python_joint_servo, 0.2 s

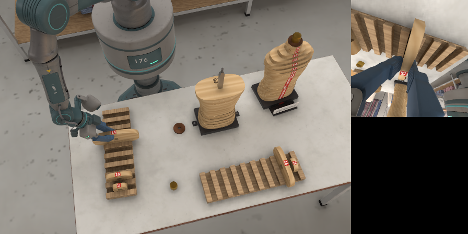R joints 44 60 107 -140 -40 17, 406 -226 88, 7 50 -86, -99 14 0, 17. Torso joints 262. Base. Camera 1059 -86 1283, -47 10 -88, 29 96 -5
arm.servo_j([0.776, 1.042, 1.860, -2.448, -0.697, 0.297])
arm.gripper.move(0.017)
torso.move(0.262)
base.move(0.000, 0.000, 0.000)

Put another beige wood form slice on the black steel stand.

arm.servo_j([0.773, 1.041, 1.858, -2.448, -0.699, 0.302])
arm.gripper.move(0.000)
